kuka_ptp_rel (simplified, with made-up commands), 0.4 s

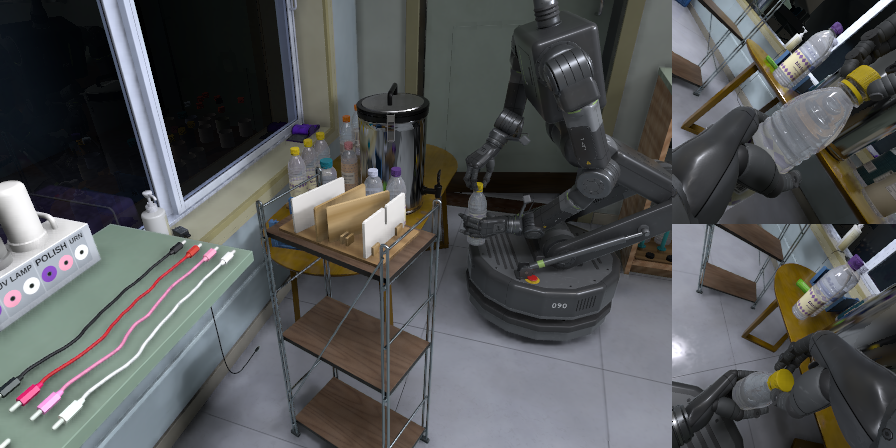R joints 20 12 -73 127 -20 -89 40, 264 67 549, 0 0 -100, 86 50 0, 24, tips 14 28 124, 24 66 126, 6 68 125, -10 43 56, -22 42 51. L joints -9 3 -35 62 32 63 59, 292 43 419, 75 -66 -2, -66 -75 -2, 25, tips 16 -20 125, 23 -73 127, 6 -47 117, -12 -52 117, -28 -89 109. Torso joints 98. Base. Camera 531 1556 1278, 13 -85 -51, -99 -12 -6

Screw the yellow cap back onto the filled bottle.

R: PTP_REL {A1 13.83, A2 8.39, A3 -1.04, A4 0.88, A5 30.04, A6 12.62, A7 -21.88}
R: GRIP(29.6)
R: SET_thumb({thumb_x 0.4, thumb_y -8.3, thumb_z 1.4})
R: SET_index({index_x 0.3, index_y 6.2, index_z 0.4})
R: SET_middle({middle_x 0.0, middle_y 7.7, middle_z 1.4})
L: PTP_REL {A1 2.22, A2 7.96, A3 -5.41, A4 3.27, A5 -3.75, A6 -5.44, A7 5.54}
L: GRIP(10.6)
